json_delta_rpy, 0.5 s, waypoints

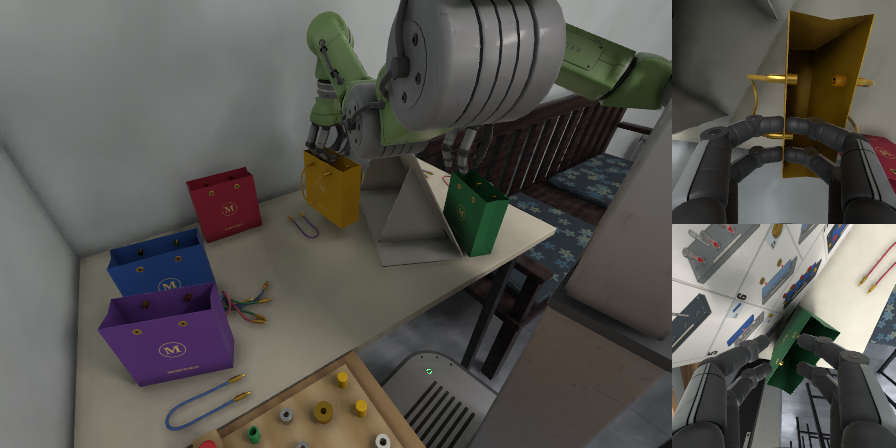R 209 -155 201, 0 0 -100, 1 -100 0, 30, tips 19 -23 146, 18 23 147, -18 23 147, -18 -23 146. L 462 1 176, 2 0 -100, 5 100 0, 0, tips 18 7 129, 18 -6 130, -18 -7 130, -18 7 130. Base. Camera -81 477 509, 60 -54 -59, -67 -74 -2

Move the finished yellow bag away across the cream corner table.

{"right": {"position": {"x": -1.2, "y": 0.9, "z": 0.5}, "rotation": {"roll": -0.1, "pitch": -0.1, "yaw": 0.0}, "thumb": {"thumb_x": 0.0, "thumb_y": 0.2, "thumb_z": -0.1}, "index": {"index_x": 0.0, "index_y": 0.2, "index_z": 0.0}, "middle": {"middle_x": 0.0, "middle_y": 0.1, "middle_z": -0.1}, "ring": {"ring_x": 0.0, "ring_y": 0.6, "ring_z": -0.2}}, "left": {"position": {"x": 12.7, "y": 135.3, "z": 92.5}, "rotation": {"roll": 0.5, "pitch": -1.4, "yaw": -17.4}, "thumb": {"thumb_x": 0.0, "thumb_y": -7.4, "thumb_z": -4.9}, "index": {"index_x": 0.0, "index_y": 14.3, "index_z": -9.3}, "middle": {"middle_x": 0.0, "middle_y": 14.4, "middle_z": -8.9}, "ring": {"ring_x": 0.0, "ring_y": -14.8, "ring_z": -9.0}}}
